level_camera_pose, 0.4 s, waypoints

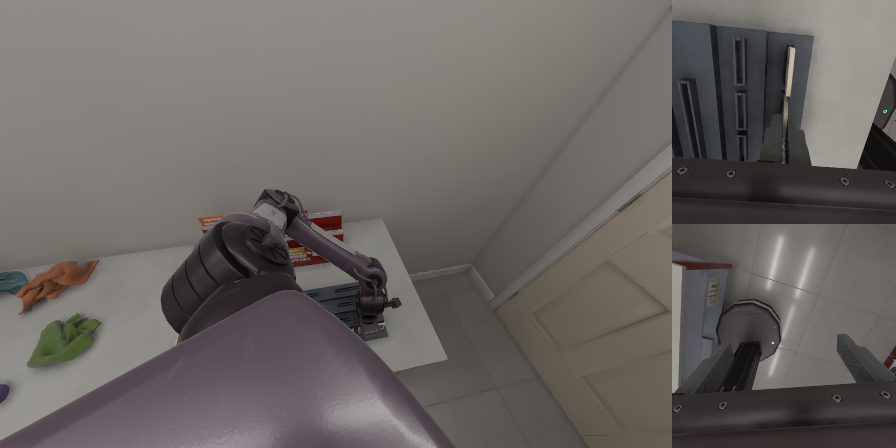R 463 395 -161, 0 100 0, 55 0 -84, 110. L 90 778 261, 0 100 0, 17 0 -98, 3. Base. Head 57 46. Camera 839, 0 73 69, 100 0 0
R616599210500600500555500416110 L523694315500600500517500402003 B500500500 E500500

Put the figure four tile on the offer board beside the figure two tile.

L523692315500600500517500402000
